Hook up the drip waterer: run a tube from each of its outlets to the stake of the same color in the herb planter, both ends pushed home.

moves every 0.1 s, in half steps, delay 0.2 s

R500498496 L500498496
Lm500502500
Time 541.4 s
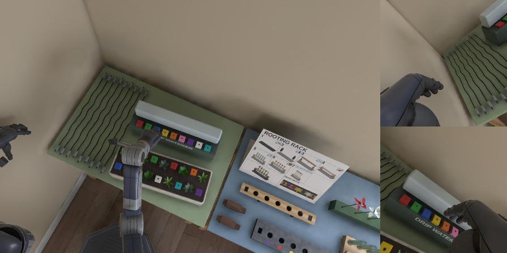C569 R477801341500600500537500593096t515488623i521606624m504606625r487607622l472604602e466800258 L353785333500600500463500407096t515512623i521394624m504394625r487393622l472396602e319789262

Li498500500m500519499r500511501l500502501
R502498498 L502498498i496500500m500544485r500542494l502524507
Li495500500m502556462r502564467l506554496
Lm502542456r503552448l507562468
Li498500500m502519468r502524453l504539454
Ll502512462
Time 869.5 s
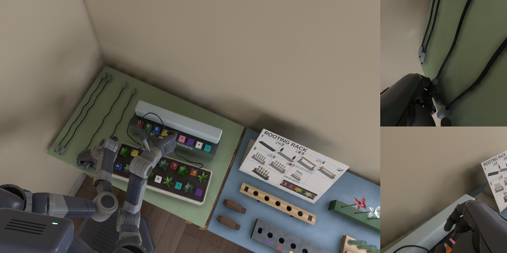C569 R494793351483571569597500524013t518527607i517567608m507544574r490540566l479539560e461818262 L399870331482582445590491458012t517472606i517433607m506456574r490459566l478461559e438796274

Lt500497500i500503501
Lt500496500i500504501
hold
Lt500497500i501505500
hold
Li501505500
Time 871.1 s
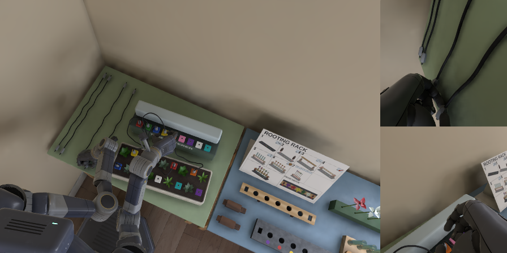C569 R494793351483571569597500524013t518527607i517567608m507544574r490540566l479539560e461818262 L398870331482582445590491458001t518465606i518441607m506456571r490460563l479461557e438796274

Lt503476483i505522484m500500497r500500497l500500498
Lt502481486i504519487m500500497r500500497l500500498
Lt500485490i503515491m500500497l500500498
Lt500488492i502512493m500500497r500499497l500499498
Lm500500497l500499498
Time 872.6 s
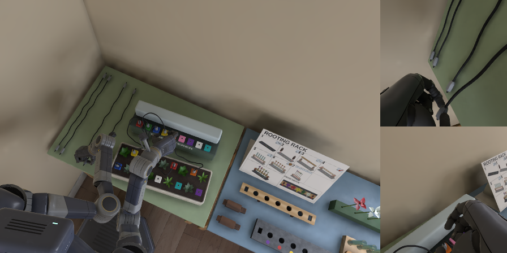C569 R494793351483571569597500524017t517524607i517570608m507544574r490540566l479539560e461819263 L400858335489586451588486455002t518465606i518441607m506455562r490457556l478458551e442790273

L513488553526508474500t500493496e507486507
L515480554528510476500
L517472554530510476500
L515470554530510476500
L515466554530510478500
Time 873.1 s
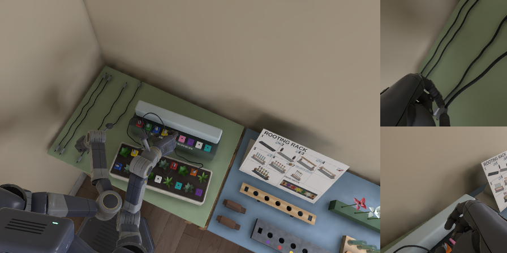C569 R494793351483571569597500524017t517524607i517570608m507544574r490540566l479539560e461819263 L405854351507596473580479444002t517465606i519441607m506455562r490457556l478458551e444786274

L518458552532510481500
L520452550532510481500e506484501
L520450548532512481500e506484503
L518444544532512481500
L517438540534510483500
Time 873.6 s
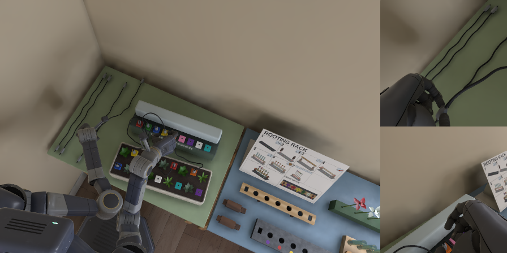C569 R494793351483571569597500524017t517524607i517570608m507544574r490540566l479539560e461818263 L410844365523597497571482432002t517465606i519441607m506455562r490457556l478458551e445783275

L517434538533510485500
L517432536533512485500
L517428532533512485500
L518424528533510485500
L516420521535510485500
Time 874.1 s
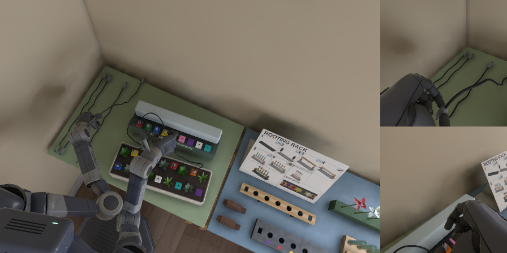C569 R494793351483571569597500524017t517524607i517570608m507544574r490540566l479539560e461818262 L416826377538589523561495421002t517465606i519441607m506455562r490457556l478458551e445783274

L515416515535512485500e493516493
L515414511535512485500t501492496
L515414509535510487500t501493497i501507497
L512414503533510487500t501492496i501508496
L510412497533510487500t502490495i502510495m500500501
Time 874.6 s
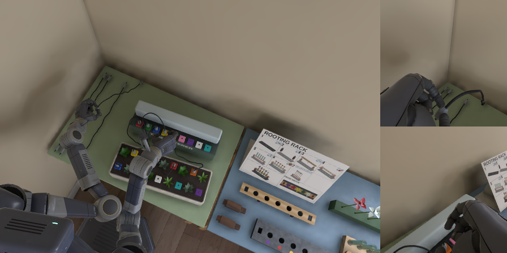C569 R494793351483571569597500524017t517524607i517570608m507544574r490540566l479539560e461818262 L421803383553572545553514416002t517465606i519441607m506455562r490457556l478458551e443787271

R494500499500498500500 L509420493531508489500t502488493i502512493
R488502501500492500500 L509430491527506490500t502486492i502513492
R480504504502486500500 L507442491521506492500t502484491i503515491e496508502
R473506506502484502500 L504452494517506493500t502484491i503515491e499502506
R467508507502480502500 L500458496510504495500e503498510
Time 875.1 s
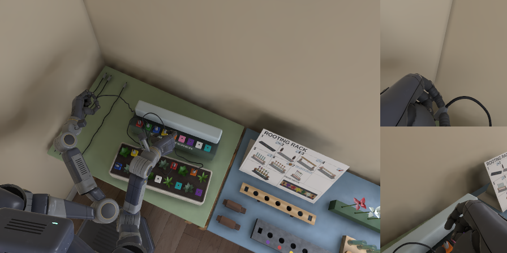C569 R493793351481571568596500528017t517524607i517570608m507544574r490540566l479539560e461819262 L424781383563552558548533419001t518464605i518442607m506455563r490457556l478458551e440793270

R461508509502474500500 L500462496506502497500i503515490e505490510
R457510508502470500500 L500456498504500496500e513478513
R453510510502468502500 L500448498e518466520
R451512512502466502500 L498434498e526450528
R449512514502466500500 L498416498e527436534
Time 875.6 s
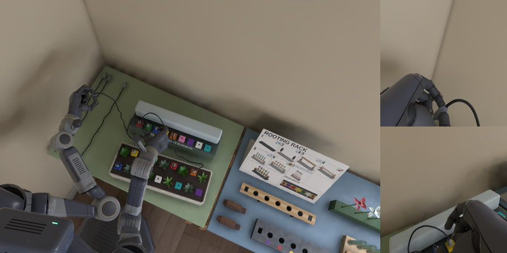C569 R482796354465569563587500549017t517524607i517570608m507544574r490540566l479539560e461820259 L425768383566545560548537420000t518464605i519441607m506455563r490457556l478458551e441791272

R449512514502468500500 L498402498502500500500e527422534
R451512514502468502500 L498398498e523414532
R455510512502470502500 L498402498
R459508511502472502500 L500410498
R463508509502476500500 L498422496
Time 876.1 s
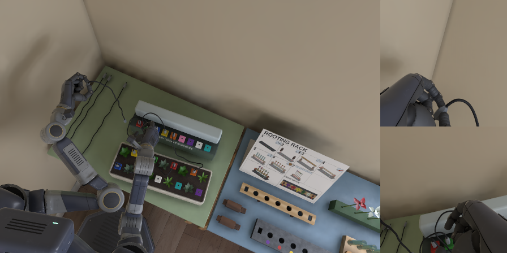C569 R466800358445568548566500575017t517524607i517570608m507544574r490540566l479539560e463821259 L425742383566545561548537421000t518463605i519441607m506455563r490457556l478458551e449768282

R469508507502480500500 L498434496
R476504504502484502500 L500448498
R480502502500488502500 L500460498
R488502501500494500500 L498474498
hold
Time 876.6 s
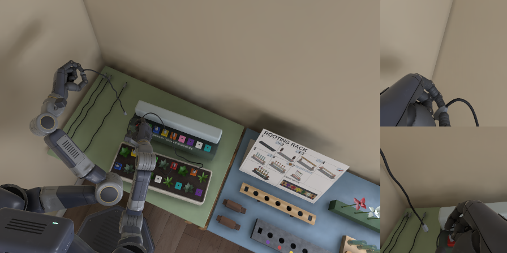C569 R459801360436567539552500585017t517524607i517570608m507544574r490540566l479539560e463820260 L425726383566545561548537421000t518463605i519441607m506455563r490457556l478458551e450757286

hold
R498498498
hold
hold
Lt502486492i503516489
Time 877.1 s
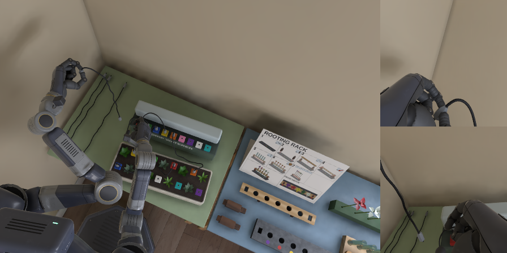C569 R458802360436567538551500586017t517524607i517570608m507544574r490540566l479539560e463820260 L425724383566545561548537421000t518463605i519441607m506455563r490457556l478458551e450755286

L500500496
hold
hold
hold
hold
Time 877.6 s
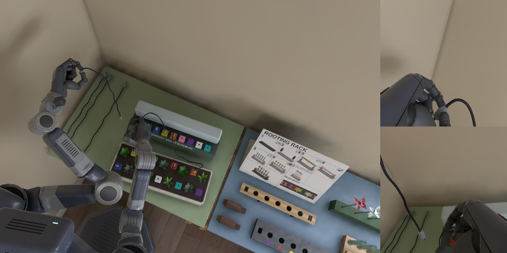C569 R458802360436567538551500586017t517524607i517570608m507544574r490540566l479539560e463820260 L425724383566545561548538421000t518464605i519442607m506455563r490457556l478458551e450756286

hold
hold
hold
hold
hold
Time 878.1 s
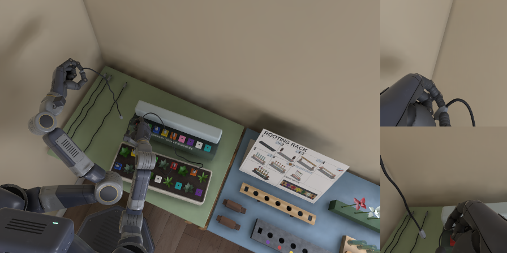C569 R458802360436567538551500586017t517524607i517570608m507544574r490540566l479539560e463820260 L425724383566545561548538421000t518464605i519442607m506455563r490457556l478458551e450756286

hold
hold
hold
hold
hold
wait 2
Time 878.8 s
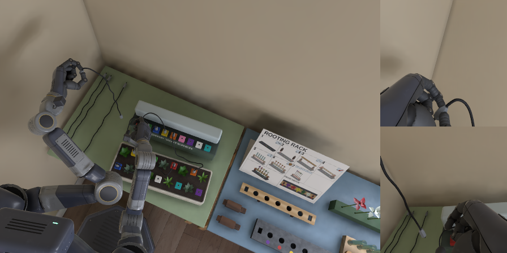C569 R458802360436567538551500586017t517524607i517570608m507544574r490540566l479539560e463820260 L425724383566545561548538421000t518464605i519442607m506455563r490457556l478458551e450756286

hold
R498502500
R495512508
R493524515
R490534525500498498500
R487542531
R487546535 Lt501486493
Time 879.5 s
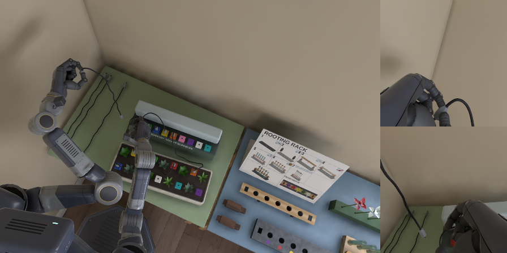C569 R457806363436567538551500586017t517524607i517570608m507544574r490540566l479539560e463820260 L425724383566545561548538421000t518464605i519442607m506455563r490457556l478458551e450756286

R485548535
R483540533500502498500
R479530528e487492511
R476518522
R477508514500500500500
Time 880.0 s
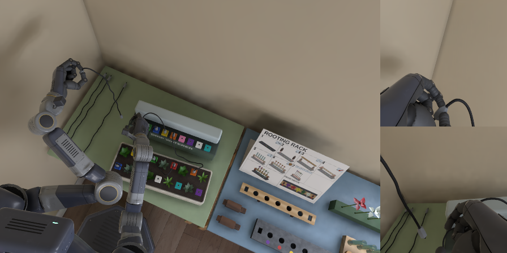C569 R453817372436568537550500586017t517524607i517570608m507544574r490540566l479539560e463820261 L425724383566545561548538421000t518464605i519442607m506455563r490457556l478458551e450756286

R485502507
hold
R500498498
hold
hold
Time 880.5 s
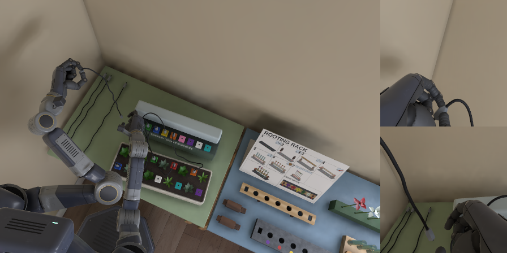C569 R449820376437568537550500586017t517524607i517570608m507544574r490540566l479539560e460819262 L425724383566544561548538421000t518464605i519442607m506455563r490457556l478458551e450756286

hold
R492500503
R483502509
R479502512
R479502512
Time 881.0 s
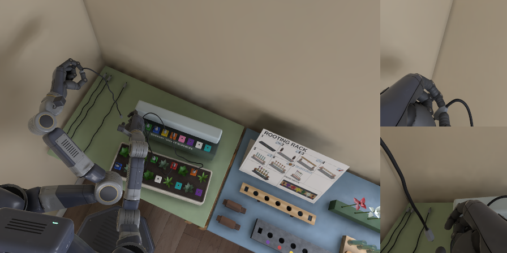C569 R449820376437568537550500586017t517524607i517570608m507544574r490540566l479539560e460819263 L425724383566545561548538421000t518464605i519442607m506455563r490457556l478458551e450756286

R479500512
R481502510498500498500
R489500507
R496500502500500500500
hold
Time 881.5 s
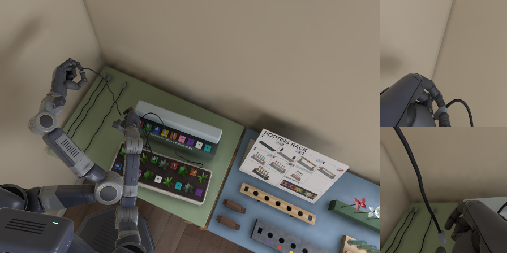C569 R443821380437568537550500586017t517524607i517570608m507544574r490540566l479539560e459817265 L425724383566545561548538421000t518464605i519442607m506455563r490457556l478458551e450756286

hold
hold
hold
Lt502486494i503516488
Rt500502500i500498500
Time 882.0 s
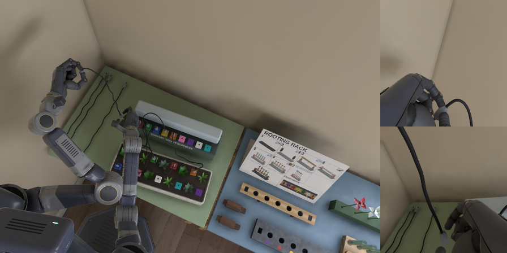C569 R443821380437568537550500586017t517524607i517570608m507544574r490540566l479539560e458816266 L425724383566545561548538421000t518464605i519442607m506455563r490457556l478458551e450756286

R498498498t501505500i501495500
R496500500
R496500500502500500500i500495500
R498500498i500495500
Rt500501500i500495500
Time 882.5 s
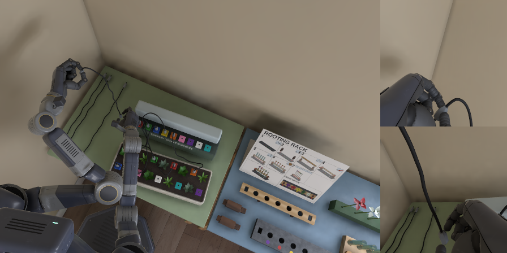C569 R442821381437568537550500586012t518528607i518566608m507544574r490540566l479539560e458816266 L425724383566545561548538421000t518464605i518442607m506455563r490457556l478458551e450756286

Rt500502500i501495500
Rt500503500i501495500
Rt500504500i501495500
Rt500504500i501495500
Rt500503498i500497498l500500499
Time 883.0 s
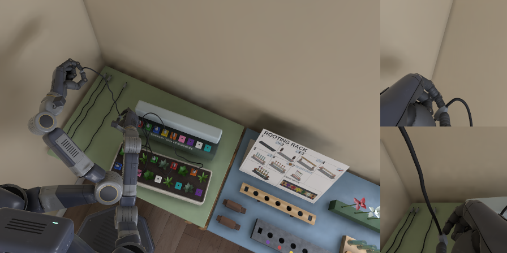C569 R442821381437568537550500586005t518531607i518559608m507544574r490540566l479539560e458817265 L425724383566545561548538421000t518464606i518442607m506455563r490457556l478458551e450756286

Rt501509494i502491494m500500497r500500498l500500498
Rt502515490i503486489r500500497l501500497
Rt502516491i503485490m500500497
Rt501515492i502485491m500500497r500500497l501501497
Rt500510495i502489495m500500497r500500497
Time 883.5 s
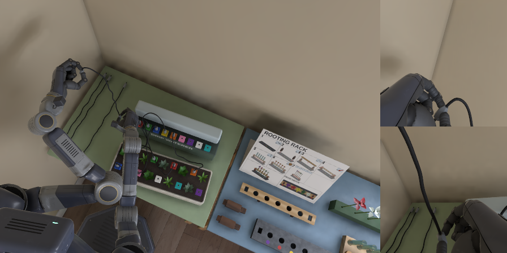C569 R442821381437568537550500586002t518533606i520557608m507544572r490540564l479539558e458817265 L425724383566545561548538421000t518464606i518442607m506455563r490457556l478458551e450756286

Rt500508496i502491496m500500497l500500498
Rm500500497r500500497l500500498
Rm500500497l500500498
Rm500500497r500501497l500501498
hold
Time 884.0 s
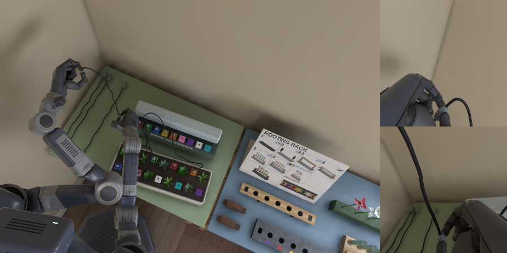C569 R442821381437568537550500586002t518533607i519556609m507544568r490540560l479540555e458817265 L425724383566545561548538421000t518464606i518442607m506455563r490457556l478458551e450756286

Rm500500497l500501498
Rm500501498r499501499
R502498498
R509492493 L500504496498500500500
R519482488500502502500i501491494r500501499l500501499 L502510496496502498500e503498494
R532472483 L506516497496502496500e503498488
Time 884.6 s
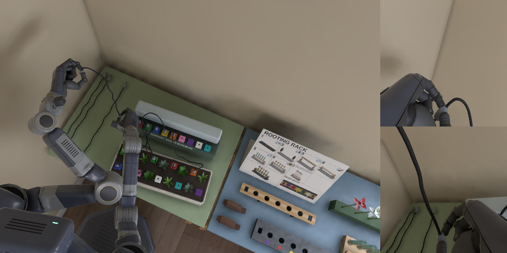C569 R443821381437568537550500586002t518533607i520556609m507545563r490541557l478541551e458817265 L425725383566545561548537421000t518464606i518442607m506455563r490457556l478458551e450756286

R542464478500502500500 L508522497494502496500e503506490
R553456472502504500500 L510528495494502496500
R559452469 L512532495492502495500
R561450467500504502500 L512534497493502493500
R563446465500504502500 L512536497493502493500
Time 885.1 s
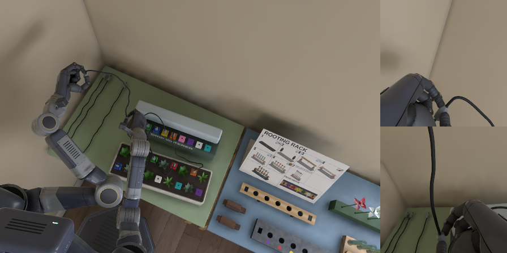C569 R454812375437567539553499585003t518533607i520556608m507545563r490542556l478542551e461817265 L428731382569545557548532418000t518464606i518442607m506455563r490457556l478458551e450757284

R567442464500504500500 L512538497491502493500
R571440464502504500500 L512540495491504493500
R571440464502504502500t501510495i501490494m500500499r500501500 L514540495491504493500
R569440464500504502500t501509495i501491495 L514540497491504493500e501508488
R567444464500504500500 L512538497491502493500e501504486
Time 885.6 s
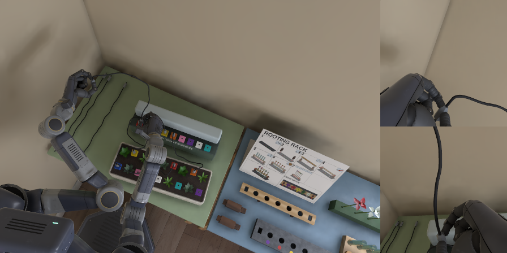C569 R472797366438566543556499583003t518533607i520556608m507545563r490542556l478542551e465816268 L432741382573545552547522415000t519464606i518442607m506455563r490457556l478458551e450761280

R565444465500504500500 L510538497491502493500
R567442464500504502500 L510538497491502493500
R569440464502504502500 L512538497493504493500
R571440464502504500500 L514540497491504493500
R569440464500504500500 L514542495491502493500
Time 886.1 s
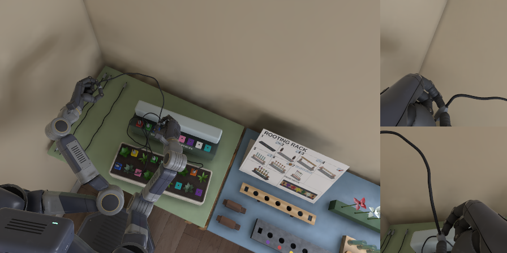C569 R491781357439565545560500580002t518533607i520556608m507545562r490543556l478542551e472810276 L436752381577544546546511412000t519464606i518442607m506455563r490457556l478458551e450763277

R565440463500504502500 L517540493491502493500
R559442467502506502500 L523538492493504493500
R544444474504508498500e526462524 L537538487494510496500e500514482
R528444480508510495500 L552536480496516498500e498514478
R513442485510514495500 L564536475498522498500e496522476
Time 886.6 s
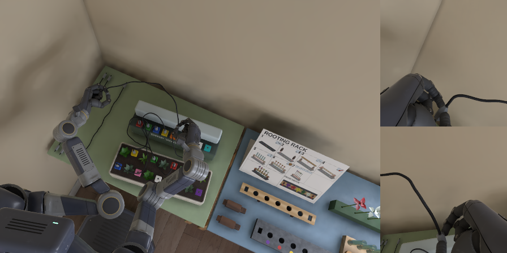C569 R510765348441564549564499577002t518533607i520556608m507545562r490543556l478542551e484799285 L442764380582542539543501410000t519464606i518442607m506455563r490457556l478458551e450768274

R507442487513516493500 L575538472500524498500e494528471
R503442488513514493500 L579538471500524498500e492528473
R503442490513514493500 L581538469500524498500e492524475
R503442490512514495500 L579536471500524498500
R503446490510514495500 L575534472500524498500
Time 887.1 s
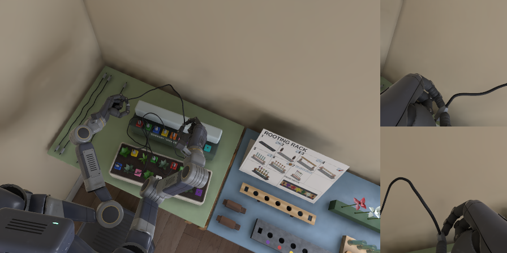C569 R514750345452561563573488568002t518533607i520556608m507545562r490543556l478542551e487792289 L462774372589541521523499403000t519464606i518442607m506455563r490457556l478458551e449774266

R503444490511516493500 L577536470500524498500
R503442488513516493500 L581538471500524500500
R503442488513514493500 L581538469500524500500e494514496
R503442490513514493500 L581536471500524498500e494514499
R503444490512514495500 L579536471500522498500e494516505
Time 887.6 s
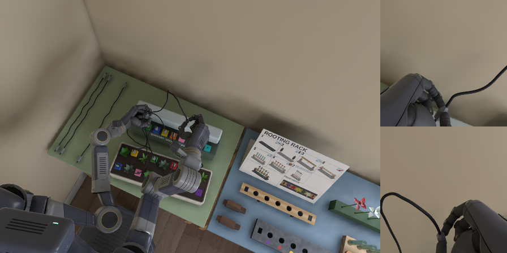C569 R516734343465556575580477555002t518533607i520556608m507545562r490543556l478542551e488786293 L485785364591540500501499400000t519464606i518442607m506455563r490457556l478458551e446780262

R503448490510514495500 L574534474500522498500e495514510
R503450490510514495500 L570532474500520498500e497512514
R503452492510512495500 L564530475500518498500e499508514
R501456492510512495500 L558528477502518498500t500486493e498506518
R501462492508510495500 L550522480500516498500
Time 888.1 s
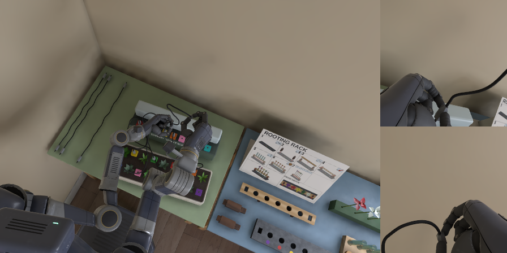C569 R519720341478549584585468541002t518533607i520556608m507545562r490543556l478542551e489779295 L506795356590539481480499402000t519464606i518442607m506455563r490457556l478458551e445784263

R499472494506506497500 L535516485500510500500
R498482496504504498500 L523510490500506500500
R496490498
hold
hold
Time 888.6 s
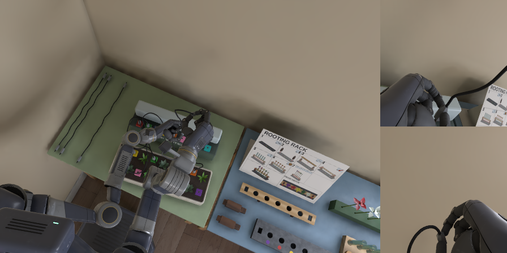C569 R520712340486544588587463533002t518533607i520556608m507545562r490543556l478542551e490775297 L518800352588538471469499405001t518464606i518442607m506455563r490457556l478458551e444785266

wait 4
R494498499 L496498500
hold
hold
hold
L498498500
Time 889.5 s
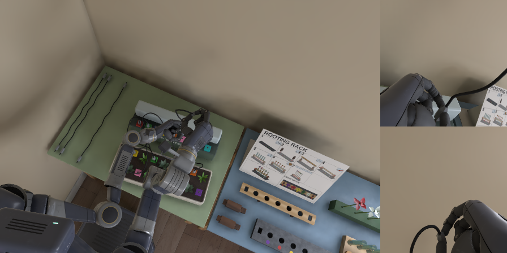C569 R519712340485544588587463533002t518533607i520556608m507545562r490543556l478542551e489775297 L517800352588538472469499405001t518464606i518442607m506455563r490457556l478458551e444785266

hold
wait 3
Lt500490495i503512492
Lt500497499i501504498
Lt500501500i499499500
Lt500502500i497498500
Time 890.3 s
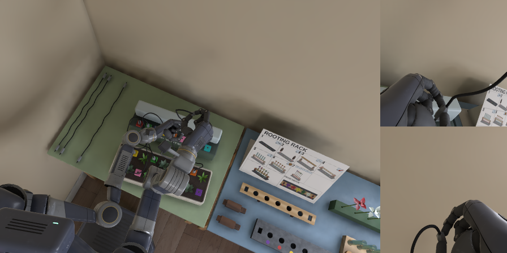C569 R519712340485544588587463533002t518533607i520556608m507545562r490543556l478542551e489775297 L517800352588538472469499405001t518464606i521442607m506455563r490457556l478458551e444785266

Lt501504501i499497500
Lt500505501i499496499
Lt499513500i498487500m500501505r500501502l500501501
Lt498516504i497480505m500500506r500502506l500502505
Lt496515505i497483506m500500506r500502504l500502504
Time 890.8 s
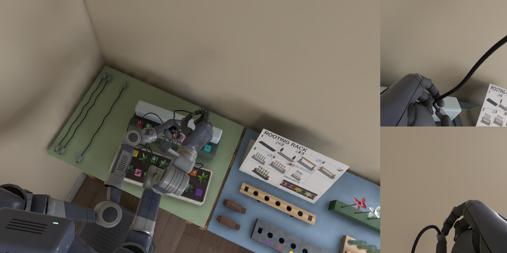C569 R519712340485544588587463533002t518533607i520556608m507545562r490543556l478542551e489775297 L517800352588538472469499405008t518470607i518437607m506455563r490457556l478458551e444785266

Lt497511505m500500506r500502506
Lm500501505r500501505l501501503
Lm500501504r500501505l501501503
Lr500500502
Lt501500500r500500501l500500502
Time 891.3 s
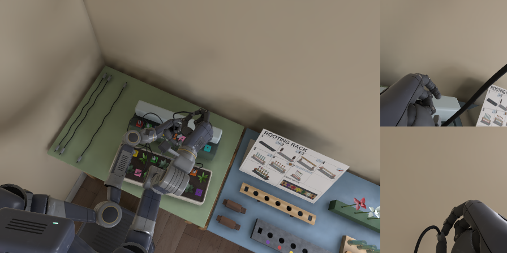C569 R519712340485544588587463533002t518533607i520556608m507545562r490543556l478542551e489775297 L517800352588538472469499405036t514488612i515418613m506456573r490460564l478461556e444785266

Lr500500501
hold
Ll500499501
hold
hold
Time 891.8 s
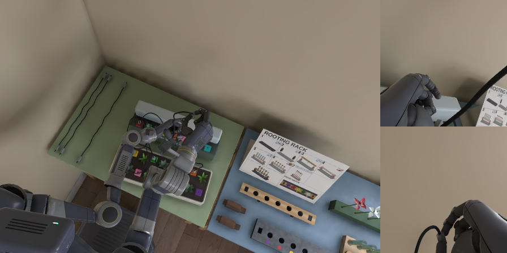C569 R519712340485544588587463533002t518533607i520556608m507545562r490543556l478542551e489775297 L517800352588538472469499405036t515489612i515418613m506457574r490460566l478461559e444785266

hold
L494498499
L484498501
L472498502
L458498502502502500500
